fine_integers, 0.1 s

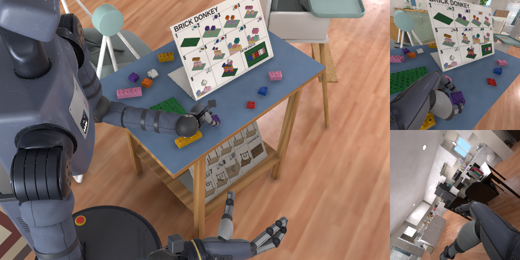R 495 -319 1153, 60 80 7, 80 -60 -5, 96, tips 15 -12 123, 21 106 124, 4 106 125, -13 107 122, -28 104 102. L 499 272 764, 63 17 -75, 27 -96 0, 14, tips 15 -26 124, 16 -65 125, 6 -44 69, -10 -40 61, -21 -39 55. Base. Camera 330 -738 1936, 6 63 -77, 99 -11 -1
49524,-31902,115347,-16061,-7536,-16811,9600,1493,-1205,12306,2112,10564,12424,394,10632,12533,-1255,10668,12163,-2815,10436,10223,49887,27185,76366,-28329,-3883,-10629,1388,1517,-2570,12430,1581,-6539,12542,622,-4375,6877,-975,-4001,6140,-2057,-3898,5511,0,0,0

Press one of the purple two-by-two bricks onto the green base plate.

49485,-31867,115377,-16063,-7541,-16815,9600,1492,-1200,12307,2113,10562,12425,393,10631,12533,-1256,10665,12164,-2815,10434,10224,46505,29334,78257,-28107,-4479,-10546,0,1907,-6121,10943,2123,-3131,10936,622,-4375,6577,-975,-4001,5840,-2057,-3898,5311,4,0,4
